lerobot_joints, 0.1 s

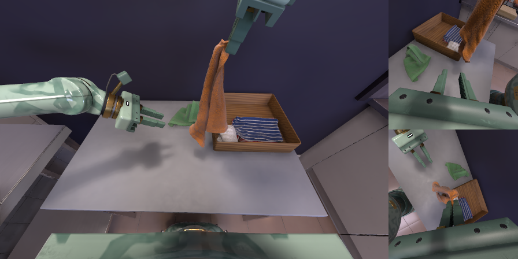R joints 143 30 -93 109 -99 102 -31, 423 -69 1247, 38 13 -92, 92 -20 35, 4. L joints 111 62 -112 126 117 -33 -17, 437 113 1023, 20 -76 -62, -96 -26 0, 28. Torso joints 309. Base. Head 0 52. Camera 152 2 1338, 62 0 -79, 0 -100 0
{"right_j1.pos": 143.5, "right_j2.pos": 30.4, "right_j3.pos": -93.2, "right_j4.pos": 108.9, "right_j5.pos": -98.6, "right_j6.pos": 101.6, "right_j7.pos": -31.5, "right_grip.pos": 3, "left_j1.pos": 110.6, "left_j2.pos": 62.4, "left_j3.pos": -111.8, "left_j4.pos": 125.9, "left_j5.pos": 117.1, "left_j6.pos": -33.0, "left_j7.pos": -17.2, "left_grip.pos": 26, "t1.pos": 309.4, "forward.pos": 0.0, "left.pos": 0.0, "turn_left.pos": 0.0, "pan.pos": 0.0, "tilt.pos": 52.0}

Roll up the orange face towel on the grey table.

{"right_j1.pos": 143.5, "right_j2.pos": 30.8, "right_j3.pos": -93.2, "right_j4.pos": 109.2, "right_j5.pos": -98.8, "right_j6.pos": 101.5, "right_j7.pos": -31.5, "right_grip.pos": 1, "left_j1.pos": 110.8, "left_j2.pos": 62.1, "left_j3.pos": -111.9, "left_j4.pos": 125.9, "left_j5.pos": 116.7, "left_j6.pos": -32.9, "left_j7.pos": -16.6, "left_grip.pos": 26, "t1.pos": 309.5, "forward.pos": 0.0, "left.pos": 25.4, "turn_left.pos": 0.0, "pan.pos": 0.1, "tilt.pos": 52.0}
